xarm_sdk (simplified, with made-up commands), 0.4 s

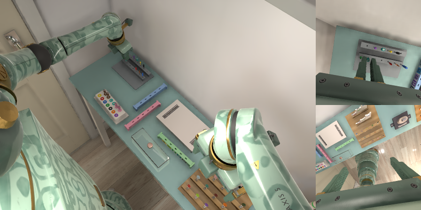R 398 -107 368, 0 0 -100, 0 -100 0, 110. L 455 538 68, 20 4 -98, 24 -97 0, 11. Base. Camera 211 -181 932, 25 43 -87, 88 -48 1
right.set_servo_cartesian([397.5, -106.7, 367.5, 180.0, 0.2, 0.0])
right.set_gripper_position(850)
left.set_servo_cartesian([455.2, 537.9, 68.4, 179.7, -11.6, 13.8])
left.set_gripper_position(87)
base.move(0.0, 0.0, 0.0)

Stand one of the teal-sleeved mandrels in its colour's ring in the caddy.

right.set_servo_cartesian([397.6, -106.7, 367.5, 180.0, 0.2, 0.0])
left.set_servo_cartesian([455.7, 537.3, 54.5, 179.8, -12.0, 13.7])
base.move(-0.1, 0.0, 0.0)
